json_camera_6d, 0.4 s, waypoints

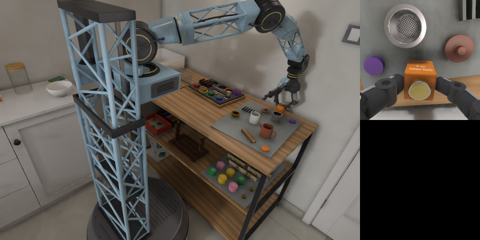R 623 -92 1344, -5 83 56, -58 -48 66, 38, tips 0 -32 175, 30 111 167, 0 29 178, -30 110 168. Base. Camera 1499, 5 -83 -55
{"arm": {"position": [0.623, -0.092, 1.344], "rotation": [-0.813, 0.292, -0.504, -0.580, -0.477, 0.660], "gripper": 0.038, "thumb": [0.000, -0.032, 0.175], "index": [0.030, 0.111, 0.167], "middle": [0.000, 0.029, 0.178], "ring": [-0.030, 0.110, 0.168]}, "base": [0.000, 0.000, 0.000]}

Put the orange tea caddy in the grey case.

{"arm": {"position": [0.572, -0.187, 1.350], "rotation": [-0.551, 0.446, -0.705, -0.833, -0.342, 0.435], "gripper": 0.023, "thumb": [0.000, -0.019, 0.171], "index": [0.030, 0.098, 0.175], "middle": [0.000, 0.009, 0.172], "ring": [-0.030, 0.098, 0.175]}, "base": [0.000, 0.000, 0.000]}
